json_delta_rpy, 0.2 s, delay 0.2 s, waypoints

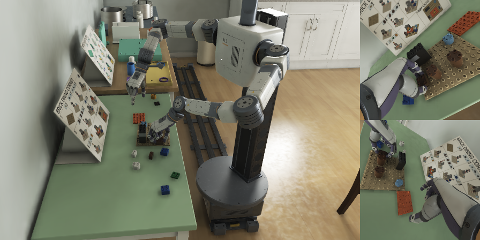R 505 -250 114, 0 0 -100, 88 48 0, 56, tips 15 -2 124, 15 94 125, 6 43 75, -10 40 66, -22 39 60. L 531 13 27, 0 -1 -100, -87 50 -1, 28, tips 15 -24 124, 23 -67 125, 6 -68 125, -10 -43 56, -22 -42 51. Base. Camera 1144 1085 918, -47 -70 -53, -84 55 3

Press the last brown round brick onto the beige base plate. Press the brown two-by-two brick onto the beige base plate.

{"right": {"position": {"x": 0.1, "y": 0.6, "z": -0.4}, "grip": 0.42, "thumb": {"thumb_x": 0.0, "thumb_y": 11.0, "thumb_z": -8.0}, "index": {"index_x": 0.0, "index_y": -13.0, "index_z": -13.0}, "middle": {"middle_x": 0.0, "middle_y": 0.0, "middle_z": -0.1}, "ring": {"ring_x": 0.0, "ring_y": 0.0, "ring_z": -0.1}, "little": {"little_x": 0.2, "little_y": 0.0, "little_z": 0.1}}, "left": {"position": {"x": 0.0, "y": 0.1, "z": -0.5}, "rotation": {"roll": -0.4, "pitch": 0.1, "yaw": 0.6}, "grip": 0.37, "thumb": {"thumb_x": 0.0, "thumb_y": 5.0, "thumb_z": 0.0}, "index": {"index_x": 0.0, "index_y": -5.0, "index_z": 0.0}, "middle": {"middle_x": 0.0, "middle_y": -5.0, "middle_z": 0.0}, "ring": {"ring_x": -0.1, "ring_y": -0.3, "ring_z": -0.1}, "little": {"little_x": 0.4, "little_y": 0.0, "little_z": -0.1}}, "base": {"forward": 0.1, "left": 0.0, "turn_left": 0.0}}
